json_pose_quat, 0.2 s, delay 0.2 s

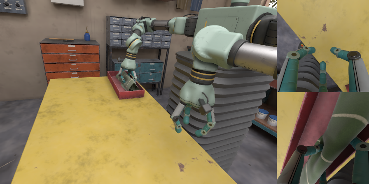R 391 -325 29, 17 0 -99, -99 2 -17, 74, tips 0 -6 142, 56 33 146, -56 33 146. L 359 232 98, 0 0 -100, 100 0 0, 48, tips 0 32 147, 28 -16 147, -28 -16 147. Base. Camera 653 512 373, -36 -83 -42, -93 36 8
{"right": {"position": [0.391, -0.325, 0.029], "rotation": [0.058, -0.699, 0.710, -0.060], "gripper": 0.074, "thumb": [0.000, -0.006, 0.142], "index": [0.056, 0.033, 0.146], "middle": [-0.056, 0.033, 0.146]}, "left": {"position": [0.359, 0.232, 0.098], "rotation": [0.001, -0.708, -0.706, 0.000], "gripper": 0.048, "thumb": [0.000, 0.032, 0.147], "index": [0.028, -0.016, 0.147], "middle": [-0.028, -0.016, 0.147]}, "base": [0.000, 0.000, 0.000]}

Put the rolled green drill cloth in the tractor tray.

{"right": {"position": [0.392, -0.324, 0.028], "rotation": [0.059, -0.699, 0.710, -0.060], "gripper": 0.090, "thumb": [0.000, -0.034, 0.147], "index": [0.055, 0.032, 0.147], "middle": [-0.056, 0.032, 0.147]}, "left": {"gripper": 0.049, "thumb": [0.000, 0.032, 0.146], "middle": [-0.028, -0.017, 0.146]}}
